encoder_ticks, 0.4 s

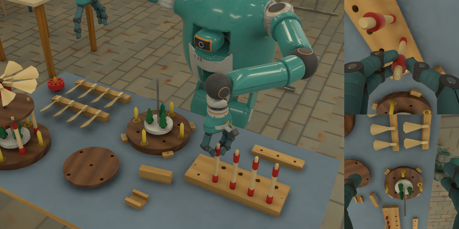R joints 116 82 -67 92 -68 109 39, 470 -311 1140, -1 4 -100, -100 -5 0, 115, tips 0 -67 146, 12 65 146, -12 65 147. L joints 94 57 -66 72 -91 96 8, 589 264 918, -5 3 -100, 89 -45 -6, 8, tips 0 13 144, 12 -13 146, -12 -12 146. Torso joints 439. Base. Camera 1420 624 1709, -68 -43 -59, -53 85 0
3367,2985,1291,3098,1272,3293,2493,115,0,-67,146,12,65,146,-12,65,147,3121,2694,1300,2863,1009,3135,2141,8,0,13,144,12,-13,146,-12,-12,146,439,0,0,2048

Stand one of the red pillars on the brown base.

3367,2985,1291,3099,1272,3293,2493,116,0,-68,146,12,65,146,-12,65,146,3144,2698,1307,2864,1020,3161,2146,0,0,-4,136,12,0,141,-12,2,140,439,0,0,2048
